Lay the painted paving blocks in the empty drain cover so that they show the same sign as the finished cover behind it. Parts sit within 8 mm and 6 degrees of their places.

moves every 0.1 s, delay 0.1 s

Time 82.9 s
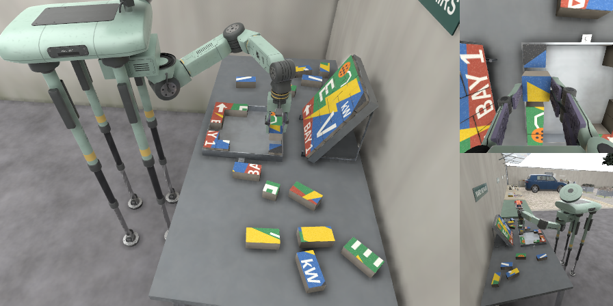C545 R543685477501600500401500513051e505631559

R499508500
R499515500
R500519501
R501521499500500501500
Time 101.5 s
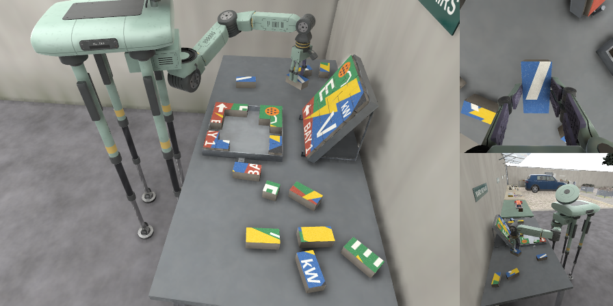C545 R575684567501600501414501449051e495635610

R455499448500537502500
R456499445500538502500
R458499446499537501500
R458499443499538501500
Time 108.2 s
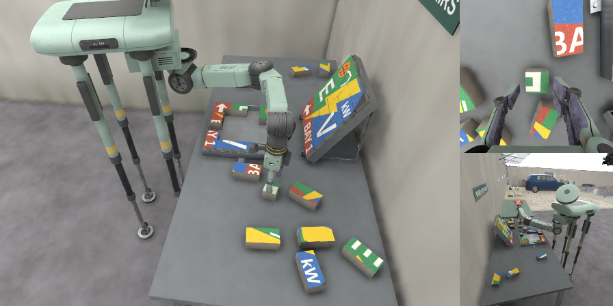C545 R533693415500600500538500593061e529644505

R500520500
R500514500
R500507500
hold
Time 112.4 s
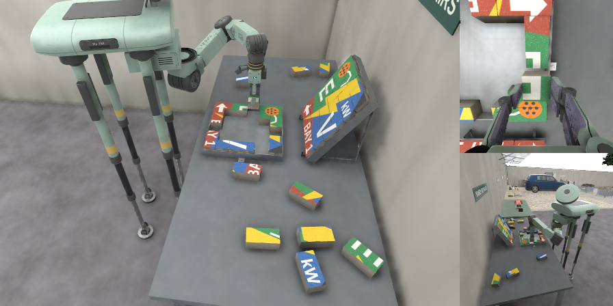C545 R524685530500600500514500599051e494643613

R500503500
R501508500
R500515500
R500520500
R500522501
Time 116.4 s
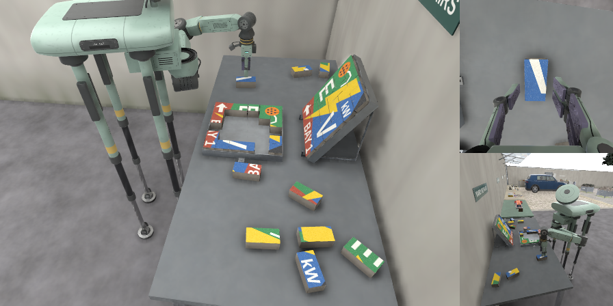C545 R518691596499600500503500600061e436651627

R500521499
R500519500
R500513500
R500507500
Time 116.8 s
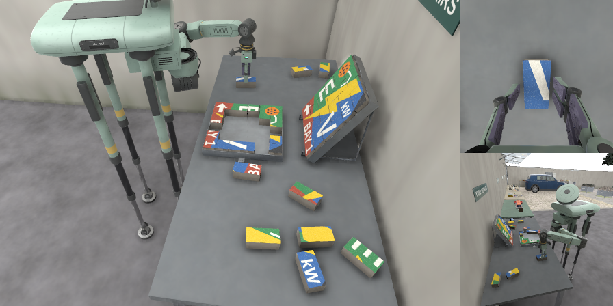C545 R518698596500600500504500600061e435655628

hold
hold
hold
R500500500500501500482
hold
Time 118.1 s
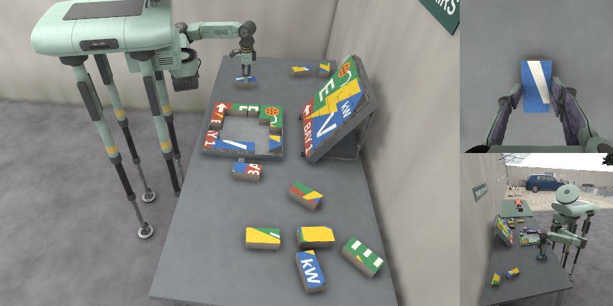C545 R518697596500600500504500600051e435654627

R500469496500498500500e502477497
R501469491500493500500e500463493
R502476481500485500500e502460491
R503486469500476500500e507466492
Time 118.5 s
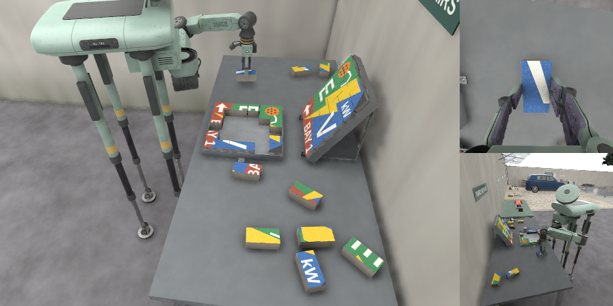C545 R518686593500600500498500600051e436641625

R503495458500469500500e515476495
R502498453500465500500e518476494
R501499451500463500500e523481495
R500499451500463500500e529490498
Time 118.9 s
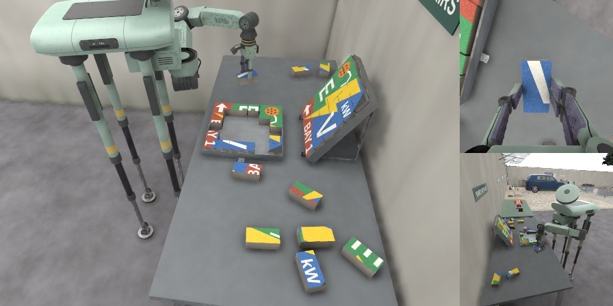C545 R519684576500600500454499589051e444631622

R500499451499463499500e533497499
R499499450499462499500e539500499
R497499451499462500500e543503498
R496499452499463500500e547504495
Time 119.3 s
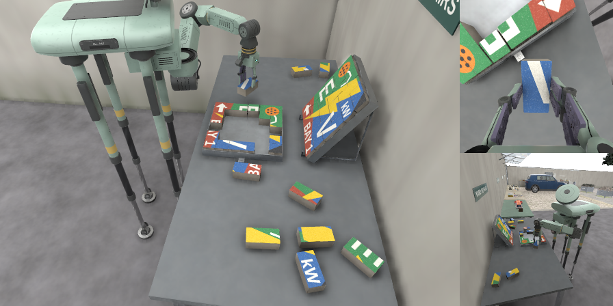C545 R518684555500600501415500553051e459630621

R495499451499462500500e549504492
R493498450500462500500e553503488
R492498452500462500500e552501483
R492499452499463500500e551500479
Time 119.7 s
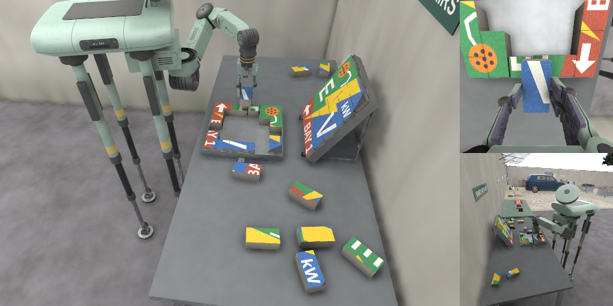C545 R515684535500600501400500502051e481630616

R490499451499462500500e552500474
R489499452499462500500e550499469
R488499453500462499500e549499465
R488499453500462499500e548499460
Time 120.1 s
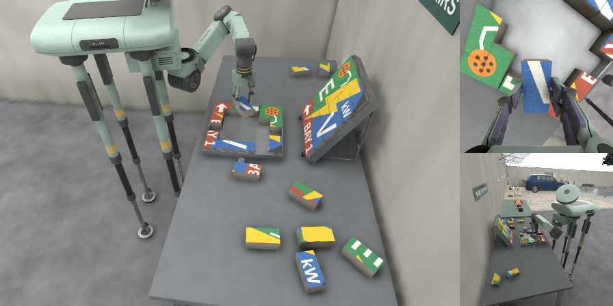C545 R510684515500600500414500449051e501629602

R486499453499462500500e545500455
R485499454499463500500e542502454
R485499457499465500500e537504453
R486500462499469500500e530505456
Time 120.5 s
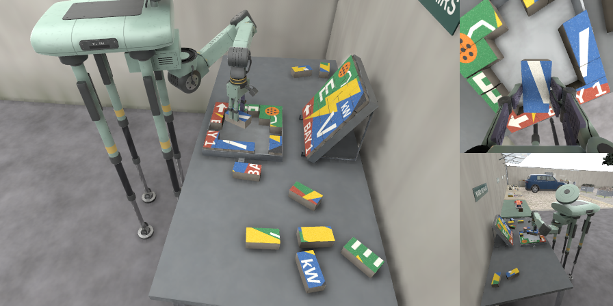C545 R504684496500600500452500412051e519629582

R489501470499475500500e523507464
R491500478500481500500e516504473
R494500486500487500500
R497500493500494500500
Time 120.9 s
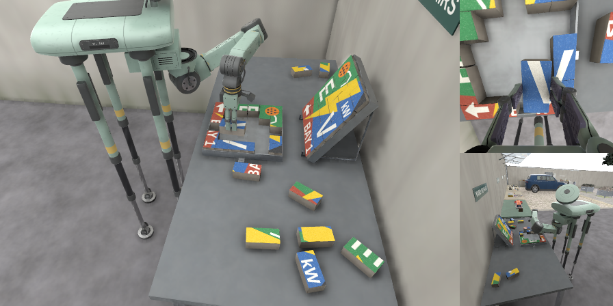C545 R499685484500600501483501401051e526630570

R499499497499498500500
hold
hold
hold
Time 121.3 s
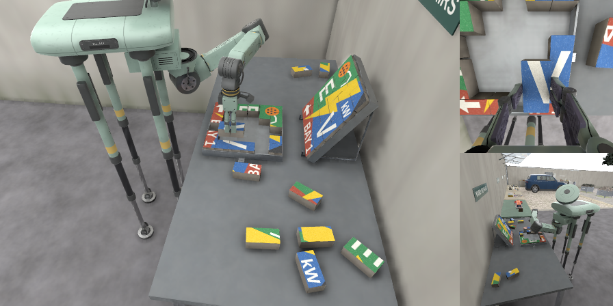C545 R499685483500600500486500401051e526630569

R500503500
R500508500
R500514501497500501500
R500518503493500501500
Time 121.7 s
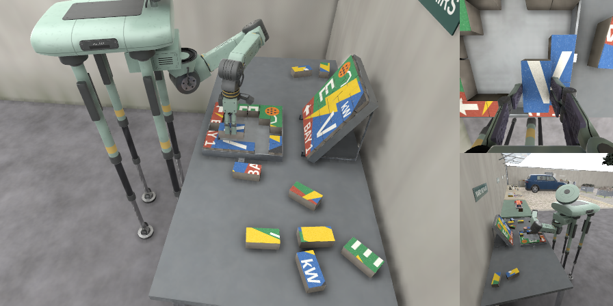C545 R499690483499600497486497401051e526632570

R499520504490500501500
R498518504490500501500
R497513502493500501500
R497506500496500501500
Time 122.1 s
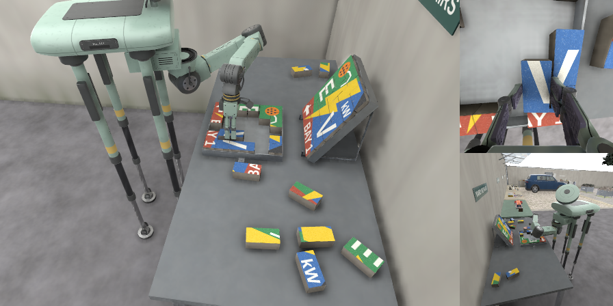C545 R498696484498599486487485402051e525641580

R498502499
R498500500
R498499500500500500500
hold
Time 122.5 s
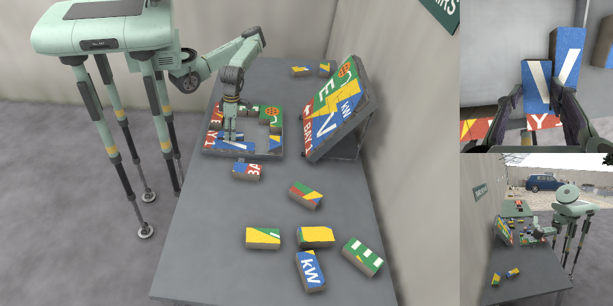C545 R498697484498599484487484402051e525642581

hold
R498500500500500500510
hold
hold
hold
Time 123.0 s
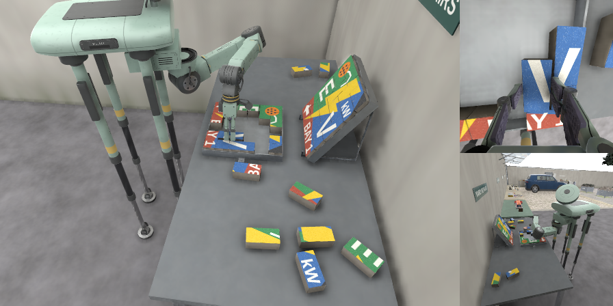C545 R498697484498599484487484402058e525642580

hold
R500500496
R499500491
R499500491
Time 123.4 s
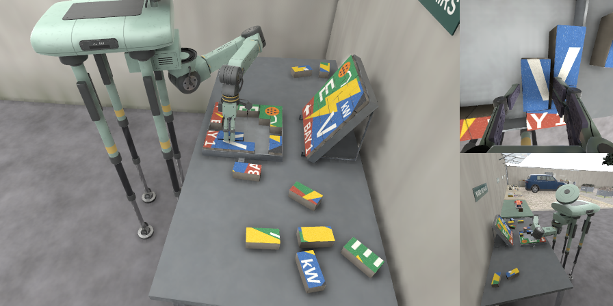C545 R497697483498599484487484402061e526641579

R499500493
R500499498
R500497502
R500492503
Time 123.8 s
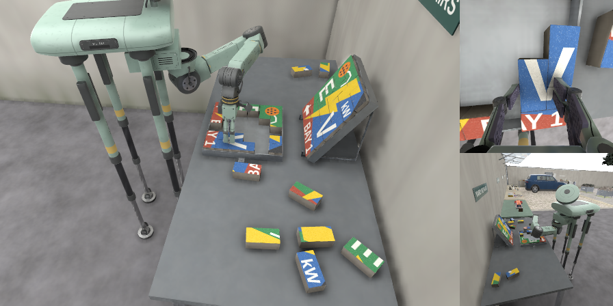C545 R497697481498599484487484402061e526640577

R500488502
R501483502504500500500
R501481504508500500500e501484487
R501485505510500499500e502483484
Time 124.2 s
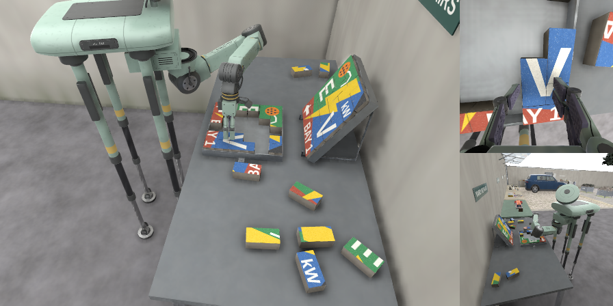C545 R498690483498599489487489401061e525636576

R500492506510500499500
R500497504507500499500
R500500502504500499500
hold
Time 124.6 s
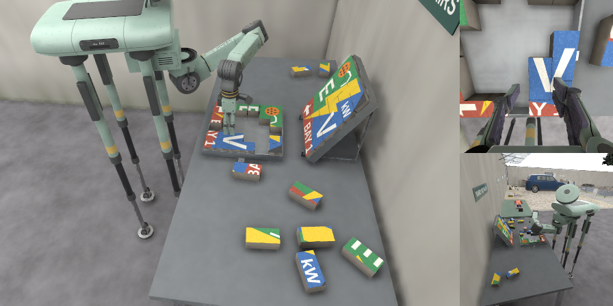C545 R498688484500600499487499401061e526631571

hold
hold
B499499500
B499497500
B498493500
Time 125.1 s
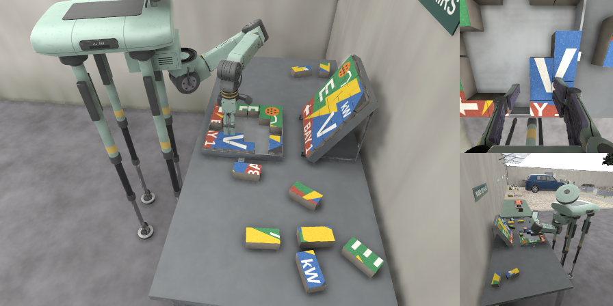C545 R498688484500600500487500401061e525631570

B498489500
B497485500
B496481500
B495478500
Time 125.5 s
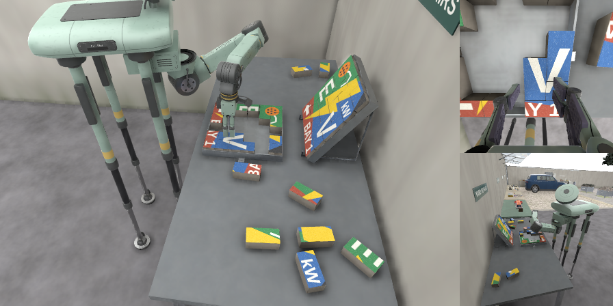C545 R497688479500600500487500401061e525631564

B494475500
B494471500
B493468500
B493466501
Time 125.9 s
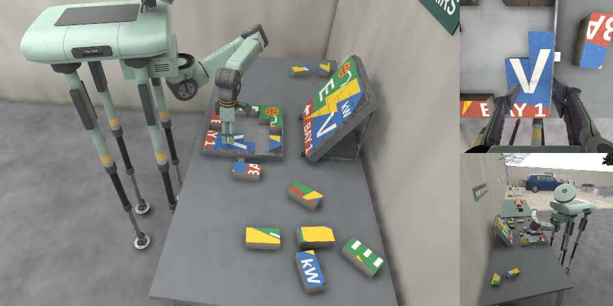C545 R496688468500600500487500401061e524631552

B492463501
B491461500
B491459500
B491457500
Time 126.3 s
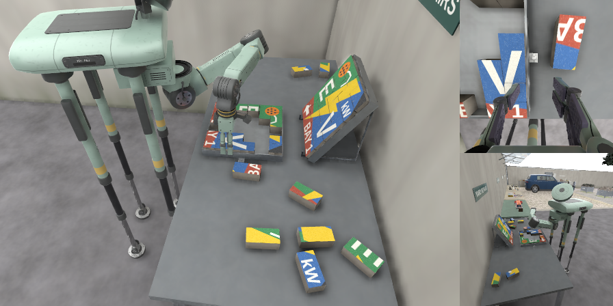C545 R495688452500600500487500401061e522631536

B491456500
B490455500
B490454501
B490454501
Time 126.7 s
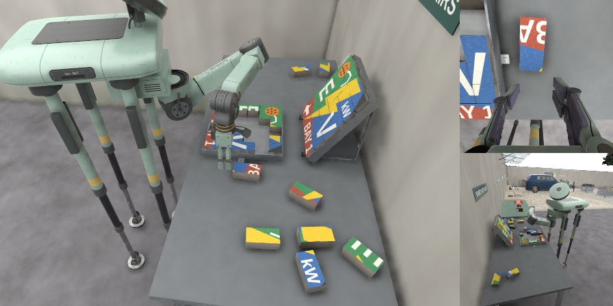C545 R493688431500600500487500401061e521631517

B489453500
B489453500
B490453500
B490455500
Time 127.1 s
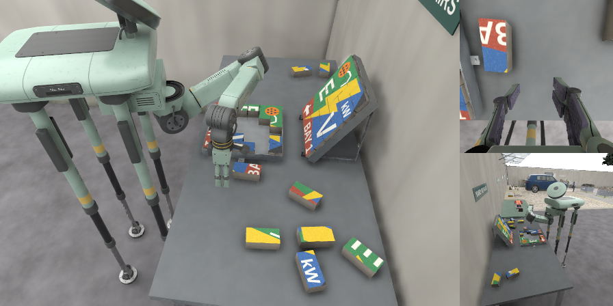C545 R492688414500600500487500401061e519631498

B490456500
B490457501
B491458501
B492460500
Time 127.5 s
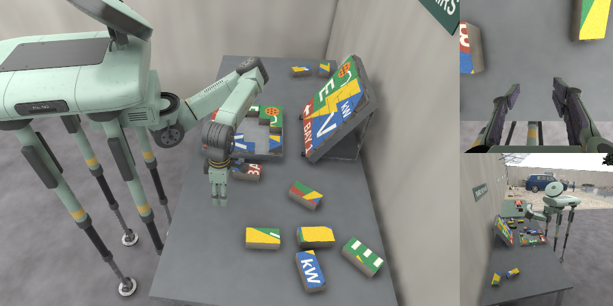C545 R490688395500600500487500401061e518631479

B492463500
B493466500
B493468500
B494471500
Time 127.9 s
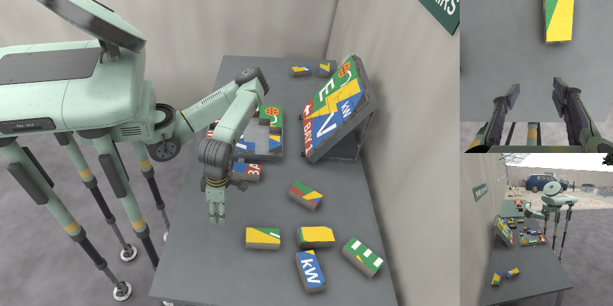C545 R489688380500600500487500401061e517631464

B494475500
B495478500
B496481500
B497485500
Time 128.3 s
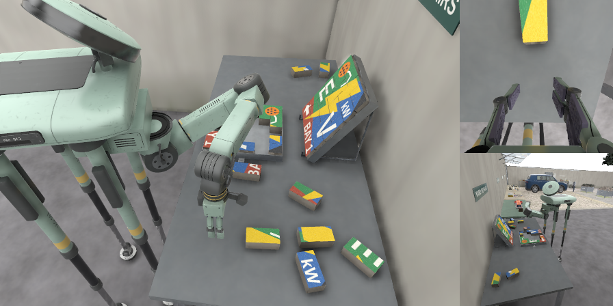C545 R488688368500600500487500401061e516631454

B497488500
B498492500
B499496500
hold
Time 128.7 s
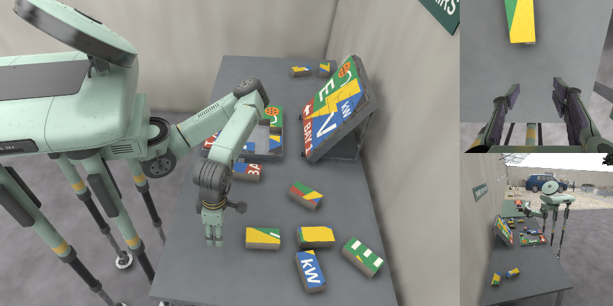C545 R488688364500600500487500401061e515631451

hold
hold
hold
R500499500
R501498500500501500500
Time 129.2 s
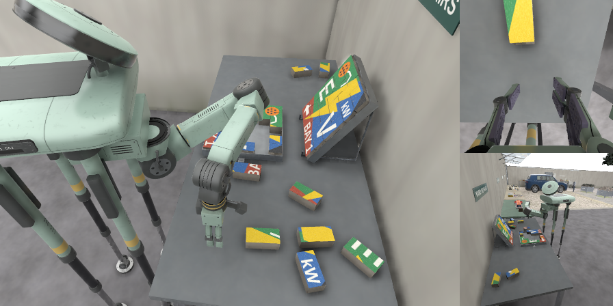C545 R488688365500600500487500401061e515631451

R507497498500504500500
R516497495500508500500
R531497490500517500500
R545498486500525500500
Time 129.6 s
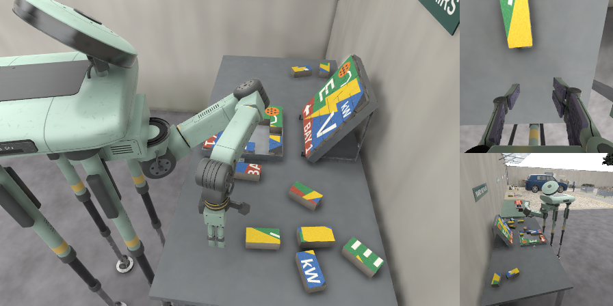C545 R495687362500600500474500403061e517634450

R553500484500530500500
R559500482500533500500
R561500482500535499500
R561500482500535499500e507503481
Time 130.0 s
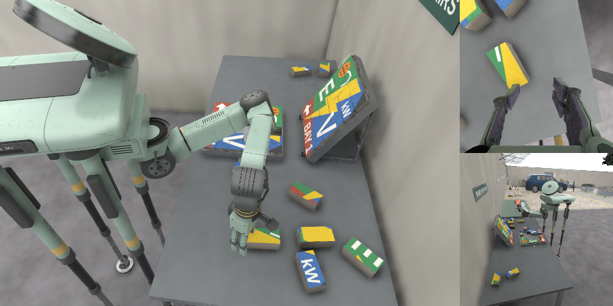C545 R515687356499600500439499421061e522642444

R560501482500534499500e506500479
R559501482500533498500
R554503483499530498500
R546504486499526499500
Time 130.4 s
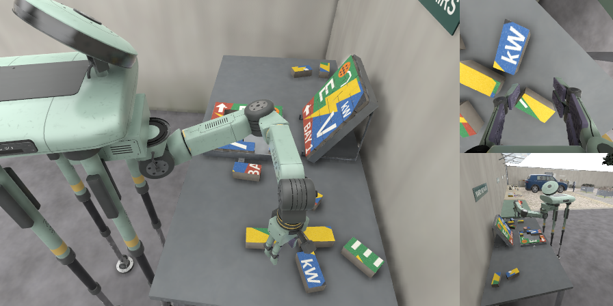C545 R539687348499600500409499458061e525644434

R535505490500520499500
R525505492500514499500
R514503495499508498500
R507501498499504499500
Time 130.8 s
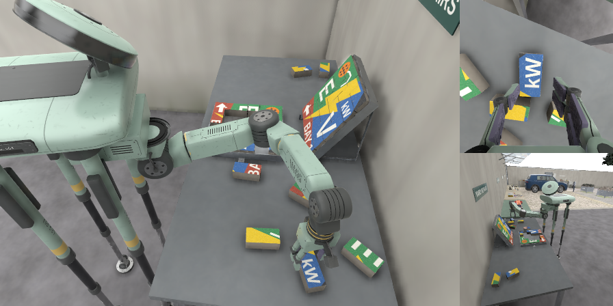C545 R552689344499600500402499482061e526646428

hold
hold
hold
hold
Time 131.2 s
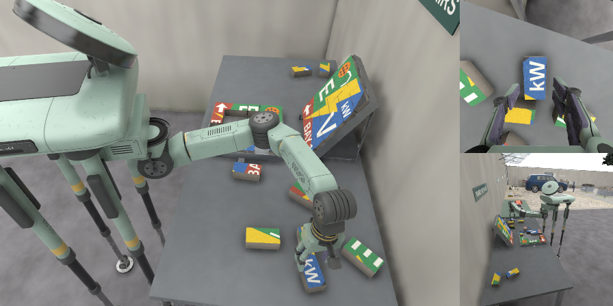C545 R553690343499600500401499485061e526646428

R501504498500500499500
R503509497
R503517498
R502521499
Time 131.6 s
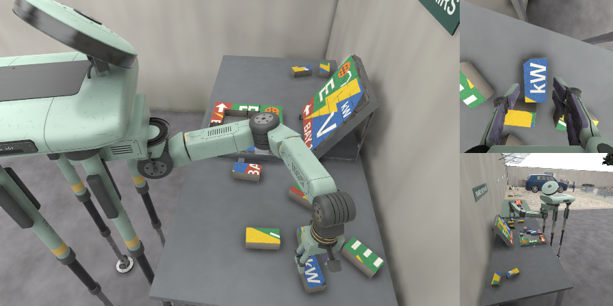C545 R554693342500600500401500485061e526648427

R501519500
R500512500
R500506500
hold
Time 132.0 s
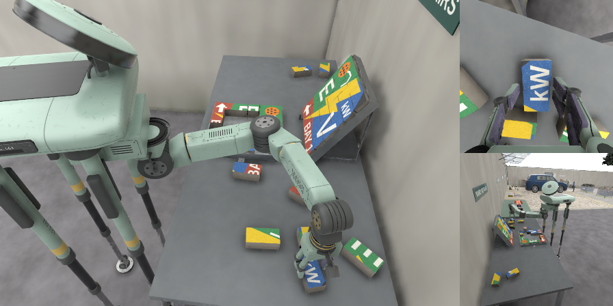C545 R554699342500600500401500485061e527651428

R500500500
hold
R500500500501500500482
hold
R500500499500500500500
R500500500
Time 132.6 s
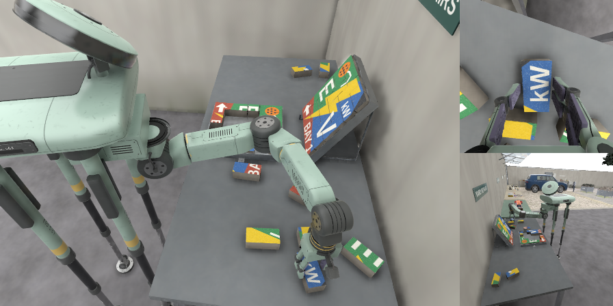C545 R554699342500600501401500485052e527651428

hold
hold
R500499500
R500495500
